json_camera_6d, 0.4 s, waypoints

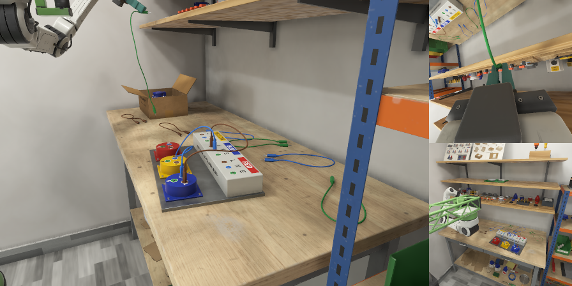R -303 -560 1200, 82 56 13, 7 -33 94, 11. Base. Camera 387, -1 -94 -33
{"arm": {"position": [-0.303, -0.560, 1.200], "rotation": [-0.571, 0.761, 0.307, 0.069, -0.328, 0.942], "gripper": 0.011}, "base": [0.000, 0.000, 0.000]}

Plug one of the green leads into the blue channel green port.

{"arm": {"position": [-0.303, -0.560, 1.200], "rotation": [-0.571, 0.761, 0.307, 0.069, -0.328, 0.942], "gripper": 0.000}, "base": [0.000, 0.000, 0.000]}
